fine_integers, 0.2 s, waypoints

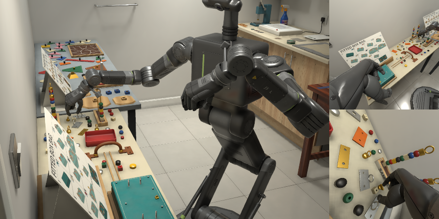R 373 -665 48, -8 -35 -93, 99 -16 -3, 16, tips 16 25 125, 15 68 125, 6 43 74, -10 40 66, -21 39 59. L 430 201 375, -27 -28 -92, -76 65 2, 29, tips 15 -16 124, 15 -78 125, 6 -44 74, -10 -41 66, -22 -39 59. Base. Camera 1232 872 826, -64 -65 -41, -71 70 1
37333,-66523,4843,22046,18784,-4323,1551,1550,2516,12457,1529,6830,12540,585,4305,7382,-992,4034,6597,-2111,3879,5917,42979,20133,37519,11540,-25069,2023,2928,1496,-1632,12440,1494,-7761,12525,616,-4358,7410,-997,-4068,6558,-2170,-3859,5929,0,0,0

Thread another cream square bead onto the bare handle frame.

37293,-66470,2520,22211,18783,-4205,1642,1555,2475,12457,1465,6841,12521,667,4333,7356,-1007,4066,6525,-2158,3868,5889,42932,20146,37527,11378,-25093,1909,2953,1511,-1592,12437,1497,-7746,12527,584,-4352,7270,-1001,-4061,6516,-2146,-3863,5934,-1,-54,-4
